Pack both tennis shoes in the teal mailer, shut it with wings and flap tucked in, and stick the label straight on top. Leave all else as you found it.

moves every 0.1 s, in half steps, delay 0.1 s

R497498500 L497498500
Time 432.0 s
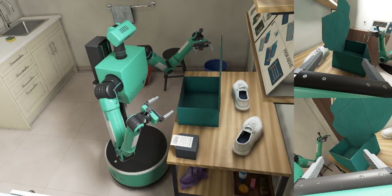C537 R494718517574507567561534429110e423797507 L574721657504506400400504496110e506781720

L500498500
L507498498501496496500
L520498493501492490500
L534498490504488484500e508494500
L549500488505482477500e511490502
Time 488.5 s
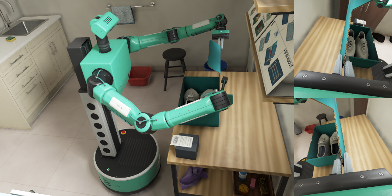C537 R565703500520557579597500475006e468706471 L594704625480557421403500525006e521700699

R472498510490530505500e458530469 L469498504511470499500
R464498516486542506500 L459498503517460499500
R458500522485548508500 L453498501518454501500
R457500526483550509500 L450498495518452501507
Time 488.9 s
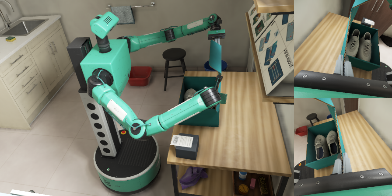C537 R561703501531562573592501461003e459712464 L591704626493562422400500508002e515702712

R460500529485550511507 L451498491519450503500
R465500530486550512500 L454500488517450505500
R469500534488550513500 L455500484514450505500
R472500537491550513500 L455500481513450506500
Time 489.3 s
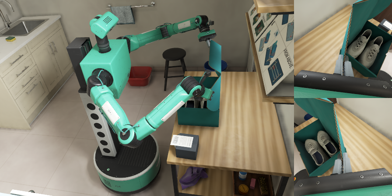C537 R552703507551572547568500427003e448711457 L580704625522573435405500468002e508699723

R475500539494550513500 L458500478513450509500
R478500542494550513500 L461500475512450511500
R481500545495550514500 L463500469509450511500
R484500545496550513500 L466500466509450511500
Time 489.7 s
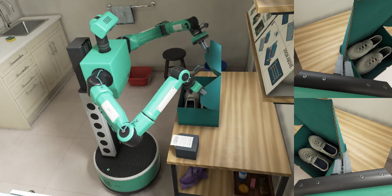C537 R547703514557579523537500407002e449707457 L572704620539579454424500435003e508694723

R491500546498550511500 L470500465506450511500
R494500546499550510500 L473500462505450510500
R496502548502550510500 L476502459503450508500
R498502547502548510500e556462543 L477504460500450508500e535476429
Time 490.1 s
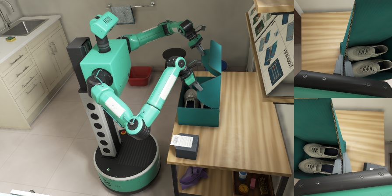C537 R545704524555583500501500400003e460703464 L566704613548584474451501413003e515690713

R492508541502540504500e535454527 L475510469499458504500
R483516533501530499500e516468512 L469516480497470500500
R468528523501516493500e496496496 L462528495495484493500
R461536516499506489500 L458536505494494489500
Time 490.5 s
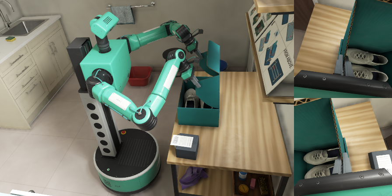C537 R544705532552584484471500404003e468696470 L560706606553584489479501402003e520686702

R457544512498500485500 L457544509494498486500
R459548512498498485500 L458548508495498487500
R462550509497498486500 L462550509494500486500
R466554510498498487500 L465552509494500486500
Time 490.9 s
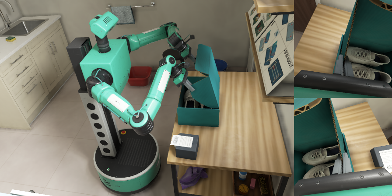C537 R535714535561577482469502405003e463700466 L552715608562578488482499402003e519691706

R469556510498498485500 L468554509494500486500
R473558508498498485500 L472556507494502486500
R476558505497498486500 L476556505494502486500
R480556507498498487500 L480556507495500487500
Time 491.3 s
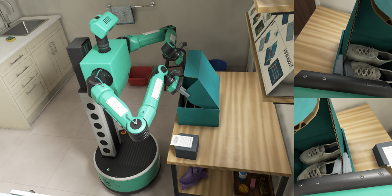C537 R529724536570569481470504405002e458708463 L545726609570569484481497402003e516699710

R486546506498498490500 L485544505495500490500
R492532503497498494500 L489530503497500494500e495516509
R494516503e497504500 L493514502499500499500
hold
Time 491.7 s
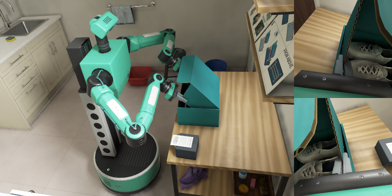C537 R526734537576562480471505405003e454715462 L542735610576563482480496402003e514705712

R499500501499500501500 L499498501499500501500
hold
hold
hold
